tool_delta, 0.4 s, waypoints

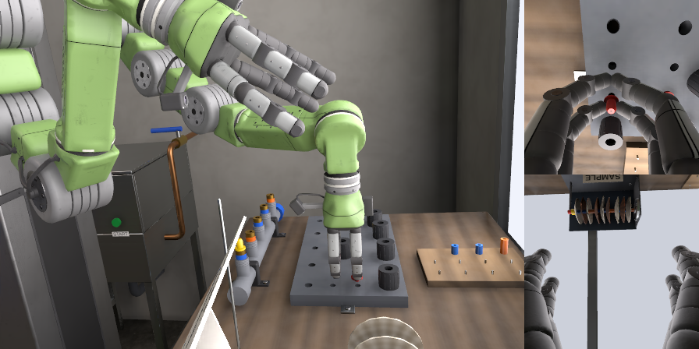R 43 42 432, 80 57 -17, 20 0 98, 126, tips 18 -74 147, 18 74 147, -18 74 147, -18 -74 147. L 112 377 695, 0 100 0, 20 0 98, 0, tips 18 6 146, 18 -7 146, -18 -12 146, -18 12 146. Base. Camera 409, -3 26 97, 99 10 0

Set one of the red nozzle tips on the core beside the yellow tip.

R500500500500501500500i500500500m500500500 L533514450500500500500t500497499i500504498m500506498r500494498 B500500500
